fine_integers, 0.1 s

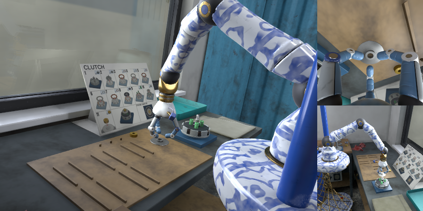R 554 151 32, 1 0 -100, 53 85 1, 36, tips 0 -25 133, 23 13 132, -23 13 132. Base. Camera -345 534 426, 90 -36 -27, -33 -93 13
55354,15141,3233,8633,30103,52,3567,0,-2528,13279,2258,1305,13247,-2278,1282,13230,0,0,0

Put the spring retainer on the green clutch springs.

55465,15221,1788,8633,30097,58,2833,0,-2237,13273,1865,1109,13245,-1885,1086,13229,7,1,0
